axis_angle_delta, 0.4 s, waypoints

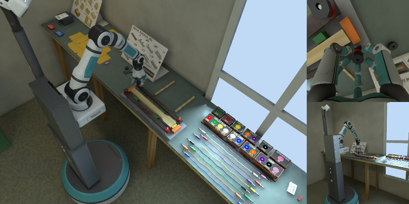R 544 12 89, 0 0 -100, 100 10 0, 42, tips 0 -29 146, 28 -9 147, 17 24 146, -17 23 146, -28 -9 147. Base. Camera -278 -961 1446, 45 43 -78, 73 -69 3

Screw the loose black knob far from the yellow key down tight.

position: 0.0 0.0 0.0; rotation: 0.00 0.00 1.00 48.9; gripper: 4.3; thumb: 0.0 0.0 0.0; index: 0.0 0.0 0.0; middle: 0.0 0.0 0.0; ring: 0.0 0.0 0.0; little: 0.0 0.0 0.0
base: 0.0 0.0 0.0
